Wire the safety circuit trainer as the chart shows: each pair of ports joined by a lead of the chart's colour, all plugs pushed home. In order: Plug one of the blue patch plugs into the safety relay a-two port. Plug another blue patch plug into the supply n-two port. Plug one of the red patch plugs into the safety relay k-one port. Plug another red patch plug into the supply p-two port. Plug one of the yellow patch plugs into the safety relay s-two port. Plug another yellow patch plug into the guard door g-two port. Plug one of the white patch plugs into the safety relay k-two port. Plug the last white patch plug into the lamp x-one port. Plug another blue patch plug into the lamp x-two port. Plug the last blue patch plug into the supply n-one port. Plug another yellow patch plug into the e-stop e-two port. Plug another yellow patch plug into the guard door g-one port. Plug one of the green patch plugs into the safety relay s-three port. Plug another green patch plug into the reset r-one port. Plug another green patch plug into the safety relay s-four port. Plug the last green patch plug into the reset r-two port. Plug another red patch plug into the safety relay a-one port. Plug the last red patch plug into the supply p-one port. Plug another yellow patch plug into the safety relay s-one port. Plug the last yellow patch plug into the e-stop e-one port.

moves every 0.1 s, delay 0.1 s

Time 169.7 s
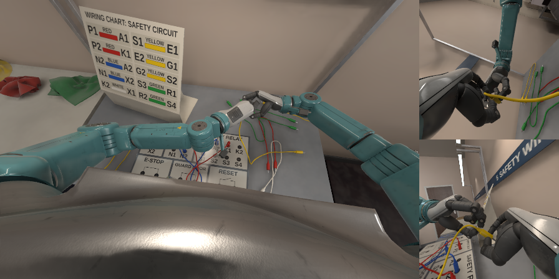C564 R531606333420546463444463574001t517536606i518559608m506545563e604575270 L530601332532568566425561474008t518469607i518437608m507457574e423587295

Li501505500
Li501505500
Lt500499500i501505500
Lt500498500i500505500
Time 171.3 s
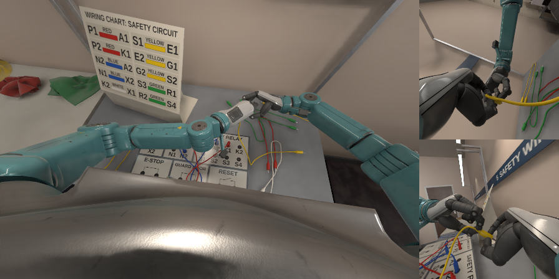C564 R531607333420546463444463574001t517536606i518558608m506545563e604575270 L531600332532568566425561474000t517463606i519447608m507456568e423587295

Lm500500497
Lt501493496m500500497
Rt501504499i501497498 Lm500499498
Rt500501500i500499500 Lm500499498
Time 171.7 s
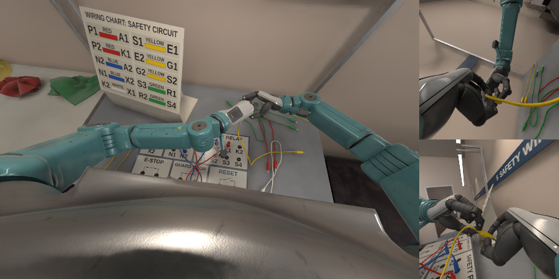C564 R531607333420546463444463574001t517536606i518558608m506545563e604575270 L530600332532568566425561474000t518463606i520447609m507456564e423587295

Rt500499500i500501500 Lt501492496i501509495m500499499
Rt500498500i500502500
Rt500498500i500502499
Rt500497500i499503500
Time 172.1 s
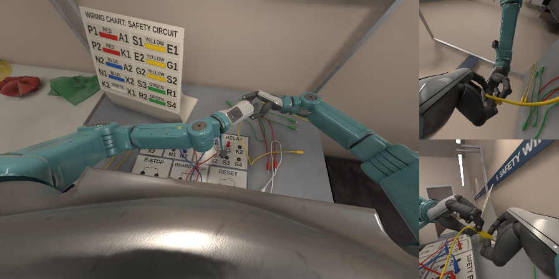C564 R531606333420546463444463574004t517534607i518560608m506545563e604575270 L530601332532568566425561474000t518463607i521447609m507455563e423587295

Rt500496501i499503500 Lt501495497i499506496
Rt500497500
Rt501499499i500502500m500499505
Rm500498507
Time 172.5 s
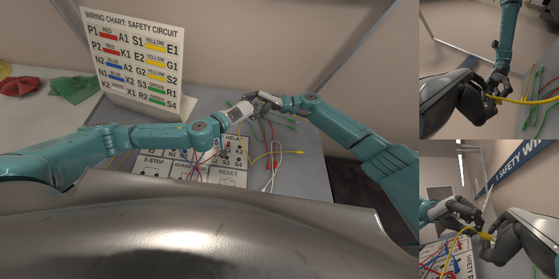C564 R531606333420546463444463574009t517530607i518563608m506545563e604575270 L530601332532568566425561474000t518464606i520447609m507455563e423587295

R502499501t501500499m500498507
R506496503m500500506
R514494504500500499500m500500505e501500498
R523494504500502498500e504502493
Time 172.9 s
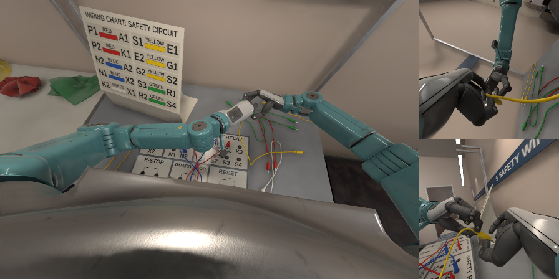C564 R532606334420546463444463574008t518530606i518564608m506543570e605575270 L530601332532568566425561474000t518464606i520447609m507455563e423587295

R529498502501505496500e511500487
R531501498502509492500e522495479 L499500498499501501500
R532504495503511488500 L498499497
R531508492503512487500 L497499497499501501500
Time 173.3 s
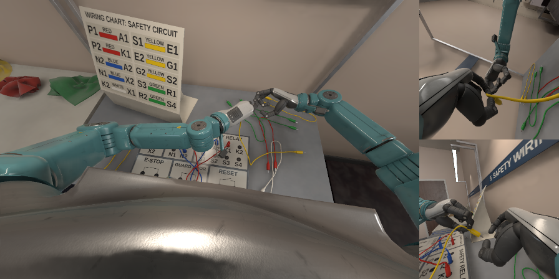C564 R545605334421554471448466579008t518530606i518564608m506543574e610574265 L530600331532569565424560474000t518464606i520447609m507455563e423586295

R530509491502513487500 L497500497498501501500
R530511490502513487500 L498500498498501502500
R530512489501512487500 L498500498498501502500
R529513488501512487500 L497499497498501501500
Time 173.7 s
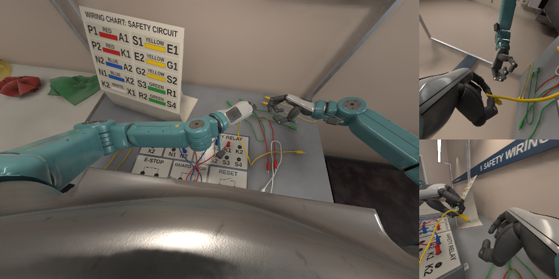C564 R558610331430570487458473586008t518530606i518564608m506543574e621568252 L529600330531571563423558473000t518464606i520447609m507455563e422585296

R528513488501512487500 L497500496498502501500
R528514487500512486500 L497500496498502502500
R528514488499512486500 L496500496498502502500
R528515487499511486500 L496499495497502502500
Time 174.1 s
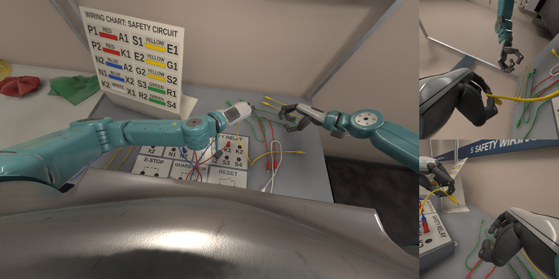C564 R571616326444583499469480593008t518530606i518564608m506543574e628560242 L528600328531573560421555474000t518464606i520447609m507455563e420584297

R527515487499511486500 L496499495497502502500
R526515487498510486500 L496500496498501503500
R525515487498510487500 L496500497498501502500
R526516486497510486500 L497499497498501502500
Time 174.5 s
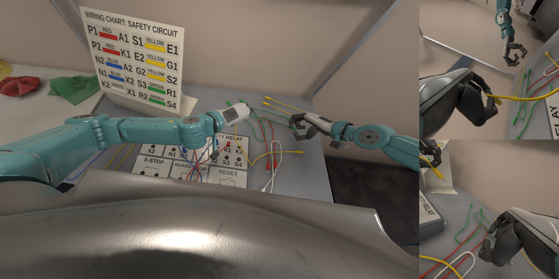C564 R583623321462593505481487597008t518530606i518564608m506543574e631551236 L526600326530576557419552474000t518464606i520447609m507455563e419582298

R527518486497510486500 L498499497498501501500
R528518487496511485500 L499500498498501501500
R527519487496511485500 L499500498
R527520487496511485500 L498500498499501501500
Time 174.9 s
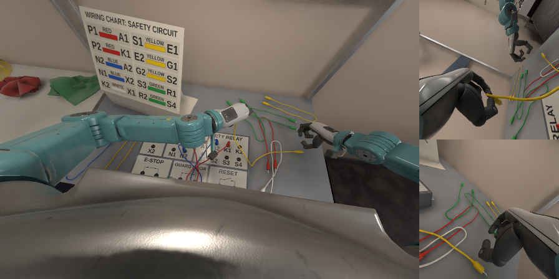C564 R595631315483598504494495600008t518530606i518564608m506543574e632549232 L525600325530578554417550473000t518464606i520447609m507455563e418580299

R525519487496509487500 L498500498499501501500
R518517490497506491500 L498499499499501501500e499494504
R512514493498503495500 L499500499e499495504
R506508496 L499500499499500501500
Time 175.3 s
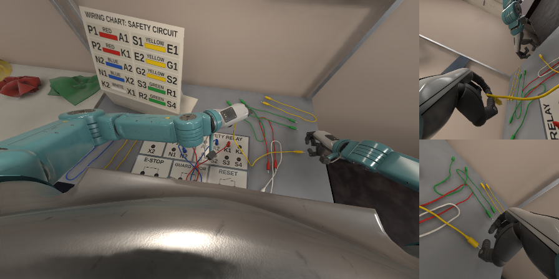C564 R605638310499600500505500600008t518530606i518564608m506543574e632551230 L524600324529580553416548474000t518464606i520447609m507455563e417579300

R502503498
hold
hold
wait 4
R495509501
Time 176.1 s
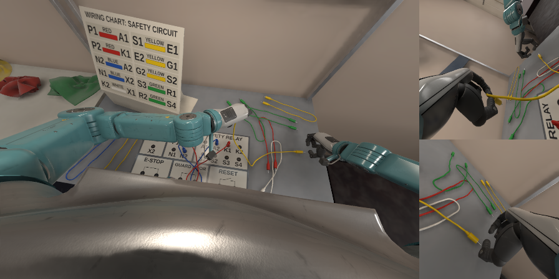C564 R606640309500600500505500600008t518530606i518564608m506543574e632552230 L524600324529580552416548473000t518464606i520447609m507455563e417578301

R492517501
R493521500
R496519499
R498515499
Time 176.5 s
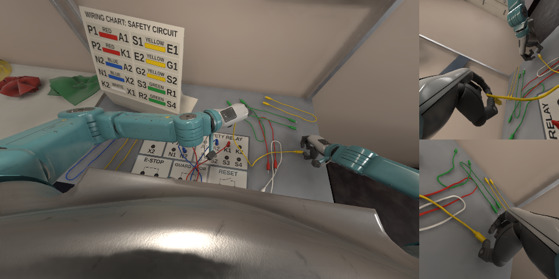C564 R604647309500600500505500600008t518530606i518564608m506543574e630556231 L524600324529580552416548473000t518464606i520447609m507455563e417578301

R499510500
R499506500
hold
R500500500
